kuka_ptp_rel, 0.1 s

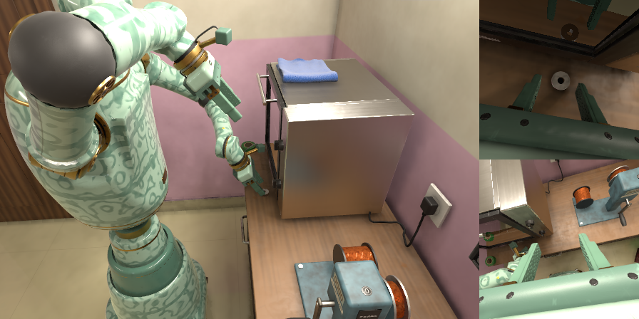R joints 152 39 -105 134 -108 94 -115, 377 -135 1258, 59 -1 -81, -2 -100 0, 61. L joints 57 26 -90 105 49 -96 114, 456 76 834, 52 0 -86, -1 -100 -1, 55. Torso joints 369. Camera 371 -726 1557, 1 80 -60, 100 -5 -4

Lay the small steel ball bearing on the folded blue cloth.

L: PTP_REL {A1 -0.09, A2 -0.36, A3 -0.10, A4 -1.51, A5 -0.64, A6 1.45, A7 -0.88}
